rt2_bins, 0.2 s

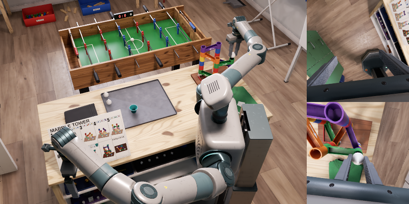R -191 -878 247, 0 0 -100, -93 -37 0, 34. L 628 271 501, 0 0 -100, 0 -100 0, 128. Base. Camera 295 916 1610, 3 -70 -72, -100 -3 -2

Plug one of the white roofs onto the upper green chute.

0 127 128 118 128 127 128 206 128 128 128 128 128 128 0 128 128 128
